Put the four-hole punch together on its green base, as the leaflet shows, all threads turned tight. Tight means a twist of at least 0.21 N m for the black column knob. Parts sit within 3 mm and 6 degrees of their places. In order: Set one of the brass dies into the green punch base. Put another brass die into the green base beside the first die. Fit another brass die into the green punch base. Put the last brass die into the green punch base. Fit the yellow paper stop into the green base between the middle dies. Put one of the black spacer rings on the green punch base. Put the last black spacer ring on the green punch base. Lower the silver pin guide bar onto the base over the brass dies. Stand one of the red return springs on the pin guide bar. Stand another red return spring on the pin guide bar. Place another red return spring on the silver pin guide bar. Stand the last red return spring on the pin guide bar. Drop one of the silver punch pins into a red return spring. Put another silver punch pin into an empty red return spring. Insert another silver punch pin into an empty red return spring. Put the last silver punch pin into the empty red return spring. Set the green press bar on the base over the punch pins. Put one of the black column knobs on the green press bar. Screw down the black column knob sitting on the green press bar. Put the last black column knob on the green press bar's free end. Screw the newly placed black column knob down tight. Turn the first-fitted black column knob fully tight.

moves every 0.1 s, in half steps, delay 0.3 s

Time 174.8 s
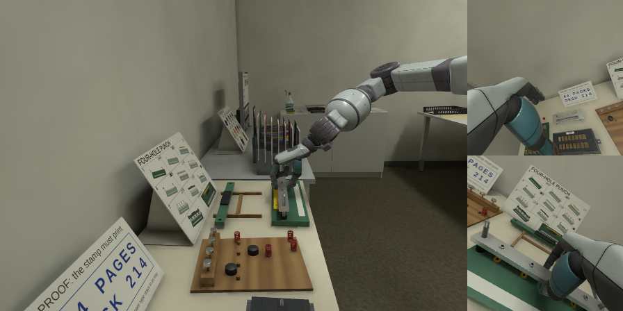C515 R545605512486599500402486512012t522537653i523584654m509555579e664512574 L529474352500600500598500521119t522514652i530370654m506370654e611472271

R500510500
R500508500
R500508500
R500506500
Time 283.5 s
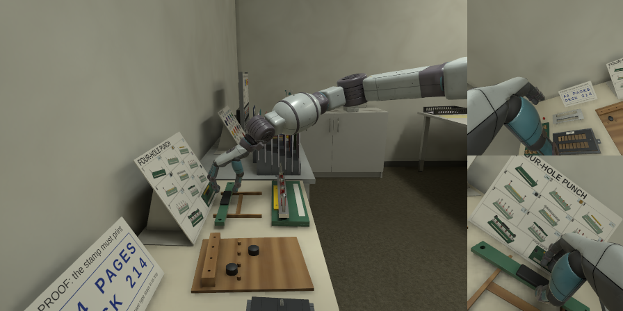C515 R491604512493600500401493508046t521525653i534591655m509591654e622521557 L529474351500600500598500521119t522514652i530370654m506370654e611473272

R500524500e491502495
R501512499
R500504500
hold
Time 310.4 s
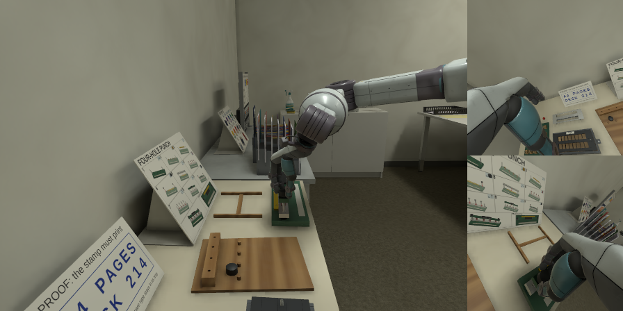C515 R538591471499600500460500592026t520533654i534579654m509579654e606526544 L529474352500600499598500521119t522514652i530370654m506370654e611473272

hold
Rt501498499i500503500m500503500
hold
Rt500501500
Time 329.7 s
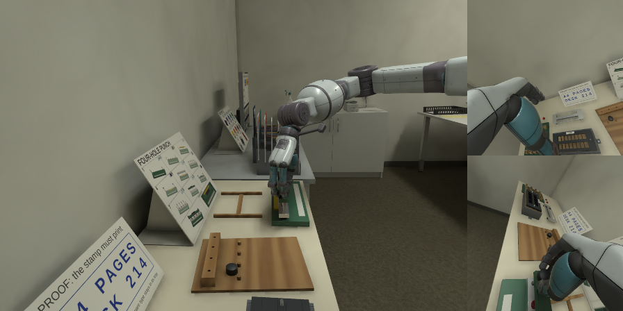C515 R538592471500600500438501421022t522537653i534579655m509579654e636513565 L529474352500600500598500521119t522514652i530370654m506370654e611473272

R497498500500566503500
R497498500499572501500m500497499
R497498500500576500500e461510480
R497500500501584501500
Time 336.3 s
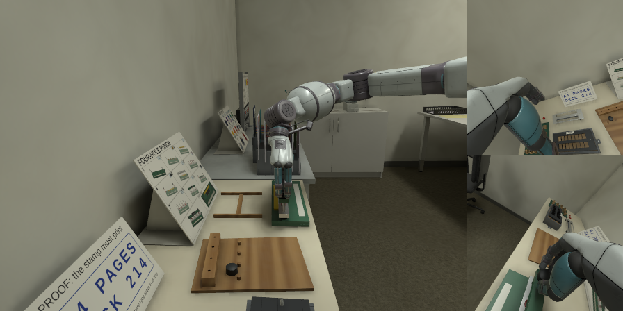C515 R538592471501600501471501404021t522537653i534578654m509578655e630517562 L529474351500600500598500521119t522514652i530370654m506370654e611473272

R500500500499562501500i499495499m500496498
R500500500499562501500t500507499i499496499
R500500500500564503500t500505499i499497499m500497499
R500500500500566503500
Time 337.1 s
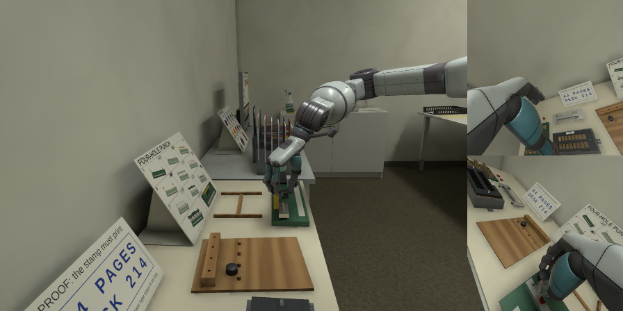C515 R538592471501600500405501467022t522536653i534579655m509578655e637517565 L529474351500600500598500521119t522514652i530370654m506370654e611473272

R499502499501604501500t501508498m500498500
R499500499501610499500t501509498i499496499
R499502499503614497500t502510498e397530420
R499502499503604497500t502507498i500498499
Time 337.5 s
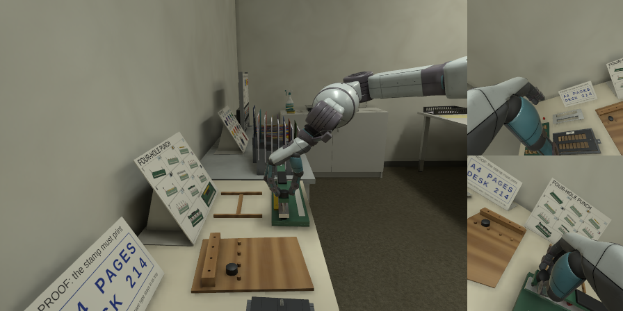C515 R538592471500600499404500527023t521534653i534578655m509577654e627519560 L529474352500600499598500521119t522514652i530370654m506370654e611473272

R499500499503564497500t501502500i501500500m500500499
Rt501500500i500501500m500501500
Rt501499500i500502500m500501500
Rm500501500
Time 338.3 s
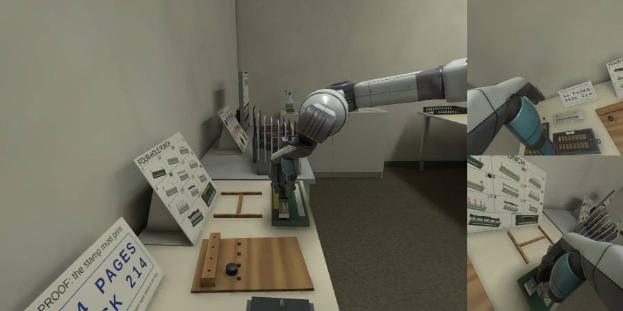C515 R538591471499600500460500592026t519532653i534579654m509577654e606527544 L529474352500600499598500521119t522514652i530370654m506370654e611473272

Rt501499500m500505500
Rt500502500
Rm500501500
hold
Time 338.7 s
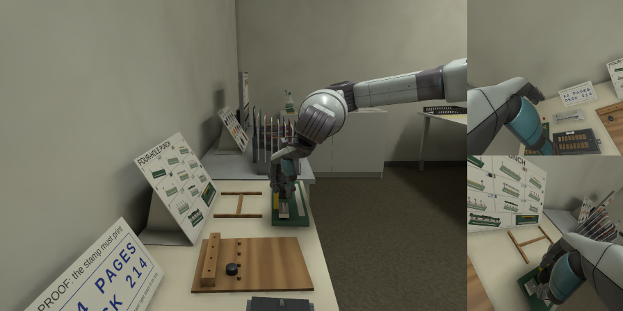C515 R538592471500600500460500592037t521527653i534585654m509584654e606527544 L529474351500600500598500521119t522514652i530370654m506370654e611473271

hold
R500500500500456500500
R500500500500412500500e565470559
R503498503500394500500
R503496503499392501500
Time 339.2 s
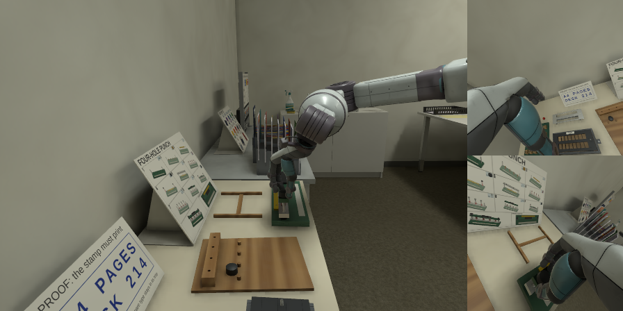C515 R538592470500600500457500590037t521529653i534586654m509587654e606527544 L529474351500600500598500521119t522514652i530370654m506370654e611473271

R503498503499394501500e598472566
R500498500497396503500
R500498500496406502500
R501500501496416502500
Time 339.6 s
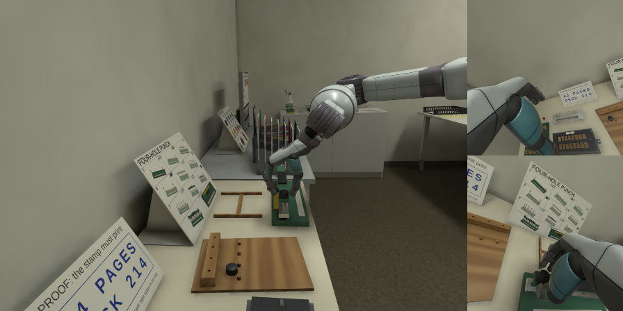C515 R538592471501600502407500536037t521529653i534586654m509587654e621522556 L529474352500600500598500521119t522514652i530370654m506370654e611473271

R501500501497422500500e537478519
R499498501497428500500
R496496502497436500500
R499502501497438500500
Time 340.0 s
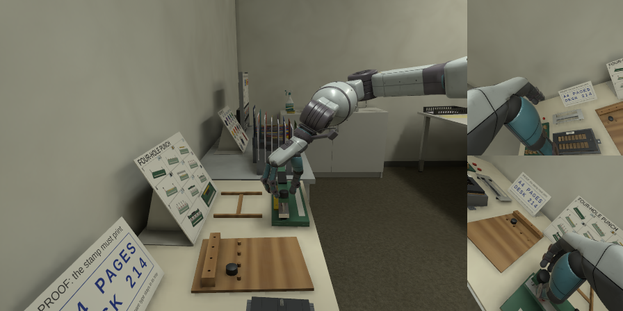C515 R538592471501600502404501472037t521529653i534586654m509587654e635517564 L529474351500600500598500521119t522514652i530370654m506370654e611473271

R499500501497438500500e491492497
R497500500497438500500
R497498500499440499500
R499498499499438499500e464500482
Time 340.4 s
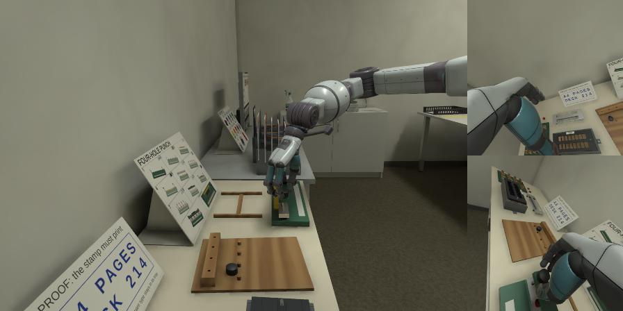C515 R538592471500600501428501431037t521529653i534586654m509587654e637515565 L529474351500600500598500521119t522514652i530370654m506370654e611472271

R499498499499428499500
R499500499501420499500
R500502500501412499500
R499500499501402499500e418510447
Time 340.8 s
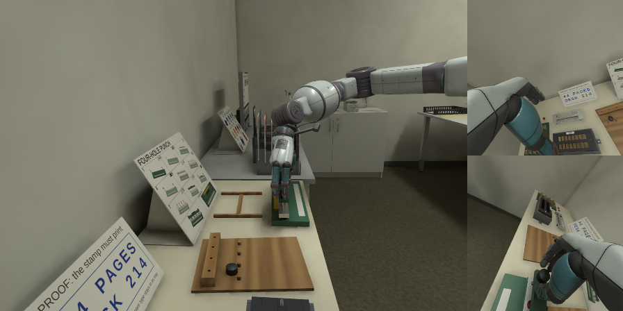C515 R538592471499600500466500406037t521529653i534586654m509587654e633514563 L529474352500600499598500521119t522514652i530370654m506370654e611473272

R499500499501394496500
R498500496503392497500e404502427
R500504497503392497500
R499498499504392498500
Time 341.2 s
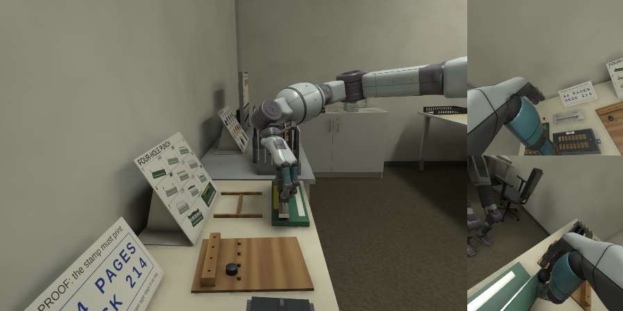C515 R538591471498600500531500405037t521529653i534586654m509587654e620517556 L529474352500600499598500521119t522514652i530370654m506370654e611473272

R499498499504414498500e439496442
R500498497504456498500
hold
hold
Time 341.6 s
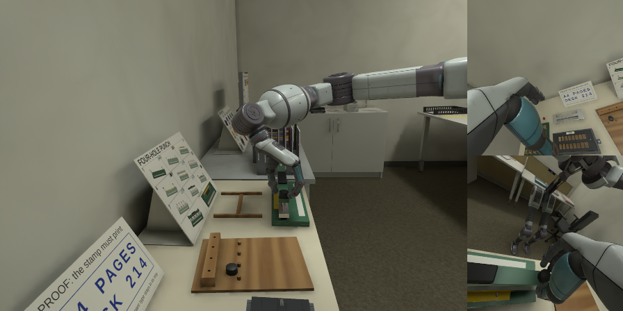C515 R538592471499600499589500454037t521529653i534586654m509587654e603519542 L529474351500600499598500521119t522514652i530370654m506370654e611473272

Rt500504500i500498500m500497500
Rt500506500i500496500m500495500
hold
Rt500505500i500496500m500495500
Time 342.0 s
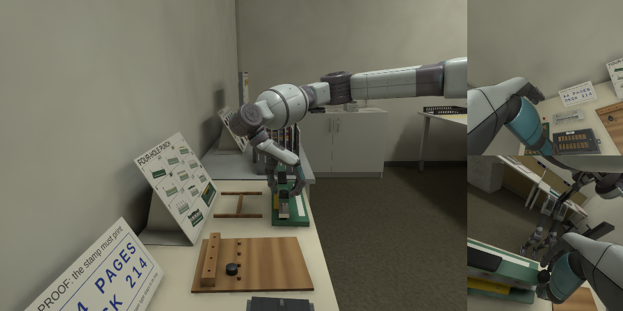C515 R538591471500600500593500463037t521529653i534586654m509587654e599518538 L529474352500600500598500521119t522514652i530370654m506370654e611473272

Rt500504500i500496500m500496500
hold
Rt500502499i500501500m500499500
Rt501507498i500499500m500497499
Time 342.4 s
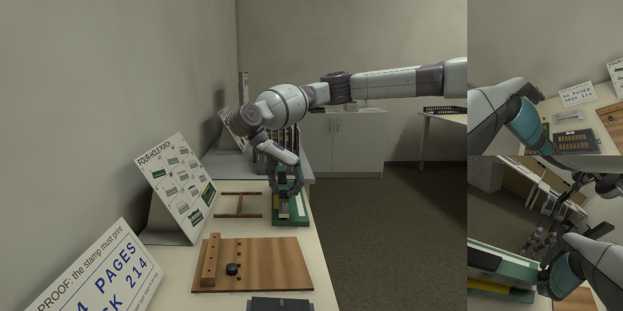C515 R538591471500600500593500463026t521535653i534582654m509581654e599518538 L529474351500600500598500521119t522514652i530370654m506370654e611473272

Rt501513497i499497499m500495498
Rt501514496i499495498m500494497
R501500501500524500500t501514496i499495498m499493497
R501500501500564500500
R501498501499596501500t500509498i500497500m500495499e562500560
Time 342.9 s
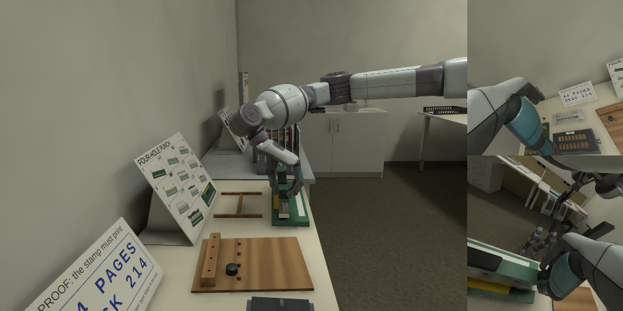C515 R538592471500600500593500463022t522537653i533580654m509580654e599518538 L529474352500600500598500521119t522514652i530370654m506370654e611473272

R501498501497606500500t501510498m500494499
R501498501496608502500t501511497i499496499m500494498e588492570
R500498500496610502500t501513497i499495499m500492497
R500498500496604502500m500493497
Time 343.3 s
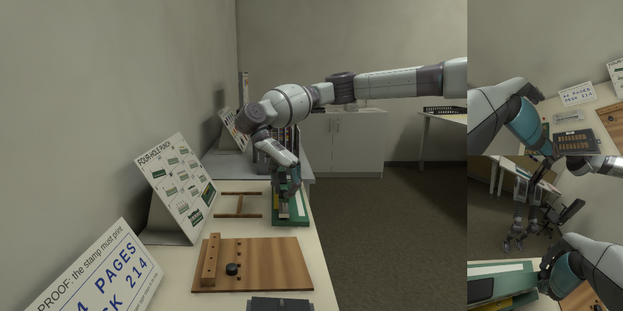C515 R538592471500600502564501424021t521538653i534580654m509580654e606518545 L529474352500600500598500521119t522514652i530370654m506370654e611473272

R500498500496594502500t501512497e577486549
R500498500497584503500i499496499m499494498
R499498499497576503500t501510497
R499498499497568503500i499497499m500495498
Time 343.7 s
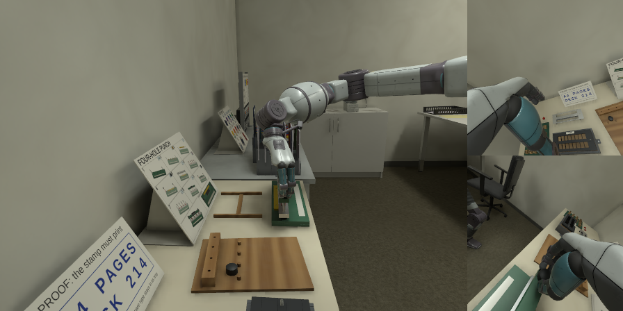C515 R538592471501600501494502400021t522538653i534579654m509579654e623517558 L529474352500600500598500521119t522514652i530370654m506370654e611472271

R497498500499562504500t500509497
R499498501499560504500t500510497
R499498499499560501500t499512497i499496499
R499498499499562501500t499513497i499495499m499494498
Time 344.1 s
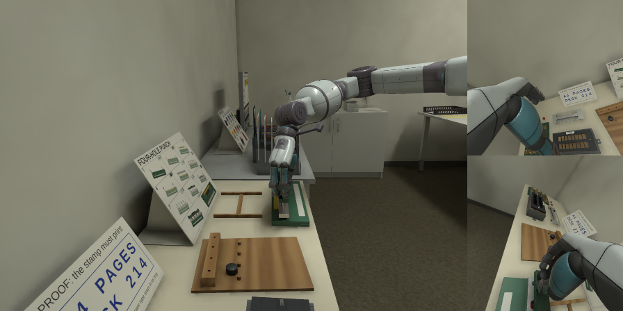C515 R538592471501600501444501417021t522537653i533579654m509579654e634514564 L529474352500600500598500521119t522514652i530370654m506370654e611473271

R497498500499562501500t499514497e506526500
R497498500500568503500e497536497
R497500500501576501500t500513497i500496499m500495498
R497498500501582501500t500511497i500497499m500496498
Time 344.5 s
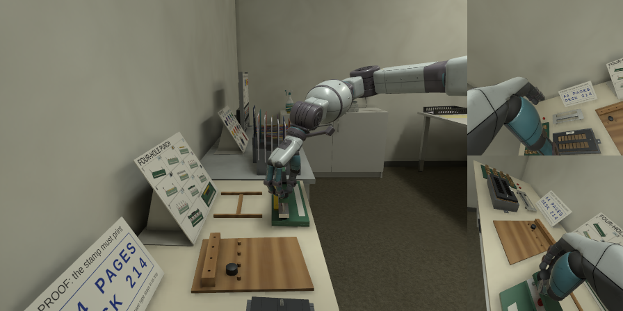C515 R538592471501600500414501450021t522537653i533579654m509578654e638514565 L529474352500600500598500521119t522514652i530370654m506370654e611473271

R496498502500592500500t500509498i500498500m500497499
R496500502501590501500t500507498m500498499
R496500502503558500500t500502500i499500500m500499500
Rt501501500i500501500m500501500
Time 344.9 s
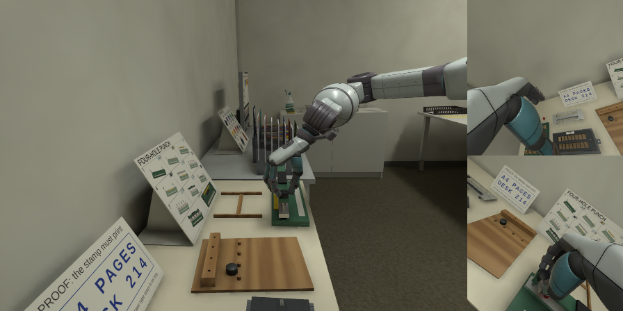C515 R538592470500600499400500503021t521537653i534579654m509578654e634520564 L529474352500600500598500521119t522514652i530370654m506370654e611473272

R499500501t502501500
Rt502502499i500502500m500502500
Rt501501499i500502500m500502500
Rt501499499i500504500m500504500
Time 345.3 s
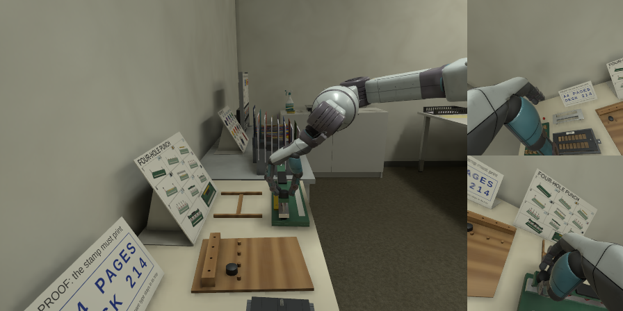C515 R538591471499600499407500537025t520533654i534579654m509578654e626524559 L529474351500600500598500521119t522514652i530370654m506370654e611473272

Rt501495499i500507500m500507500
Ri500505500
Rt501496500
Rt500499500
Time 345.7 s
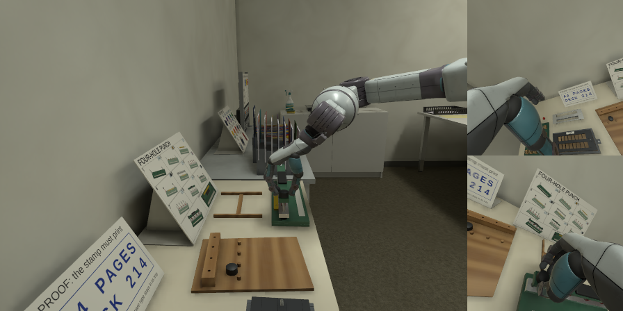C515 R538591471500600500407500537029t520532653i534582654m509581654e625524558 L529474352500600500598500521119t522514652i530370654m506370654e611473272

hold
Rt500501500
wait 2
R500482500
R500464497t500498500i500503500m500503500
R491464486500490500500
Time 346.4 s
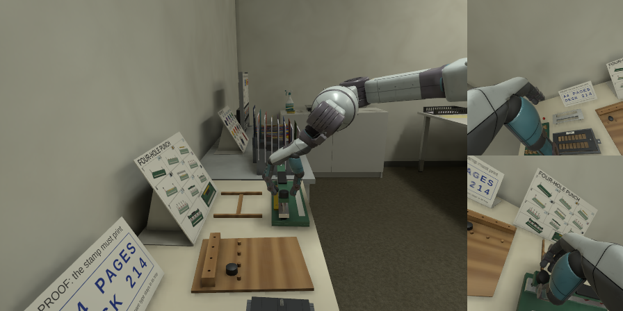C515 R538591471500600500407500537037t521529653i534586654m509586654e625524558 L529474352500600500598500521119t522514652i530370654m506370654e611473272

R481480471500478500500
R472492460500468500500
R468500453500464500500
R466506451500462500500e476502482
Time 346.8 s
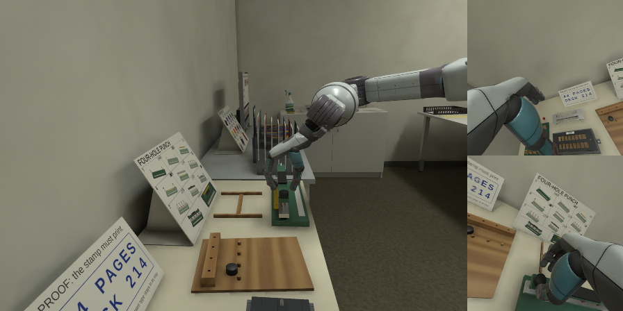C515 R537586470500600500406500534040t521528653i534588654m509588654e625523558 L529474352500600500598500521119t522514652i530370654m506370654e611473272

R466508451499462501500e477498483
R468508450499462501500
R469510451499462501500
R466510451499462501500
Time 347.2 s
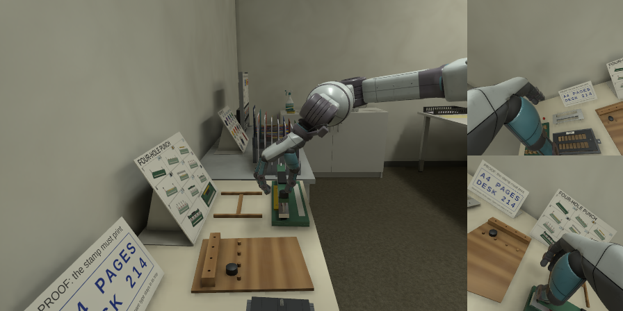C515 R532586461500600501401500513042t521527653i534589654m509589654e620523555 L529474352500600499598500521119t522514652i530370654m506370654e611473272

R466510451499462501500
R468512450499462501500
R468512450499462501500
R466512451500462500500e464502468
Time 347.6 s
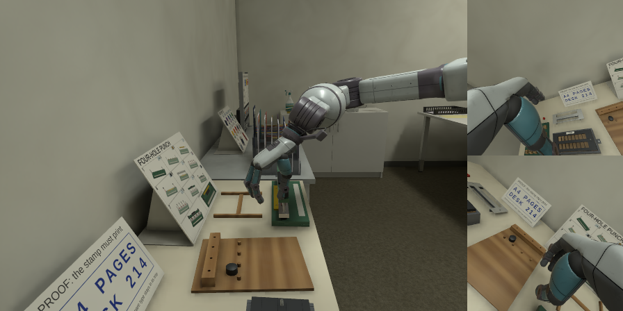C515 R524588450500600501402500482042t521527653i534589654m509589654e614524551 L529474352500600499598500521119t522514652i530370654m506370654e611473272

R466510451500462500500e464498468
R468512450497462500500e464500465
R469514451497462500500
R468514453499464501500
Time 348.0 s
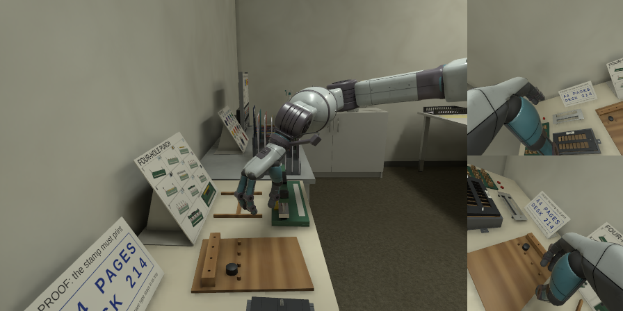C515 R517590440500600501410501456042t521527653i534589654m509589654e607525545 L529474352500600499598500521119t522514652i530370654m506370654e611473272

R466514451499464501500
R466516451500462500500
R466516451500462500500
R469516451500462500500
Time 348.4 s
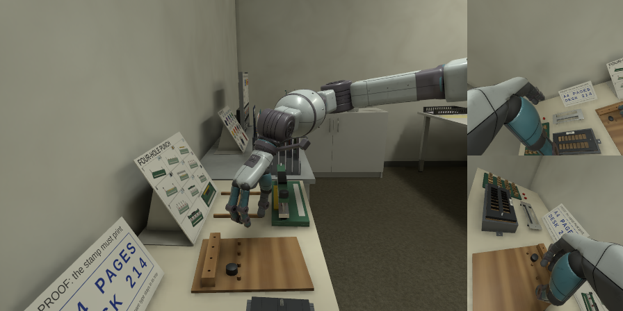C515 R510593429500600501426500433042t521527653i534589654m509589654e599526537 L529474352500600499598500521119t522514652i530370654m506370654e611473272

R469518451500464500500
R468520453500464500500
R471522455499466501500
R478526468499476501500e475518451
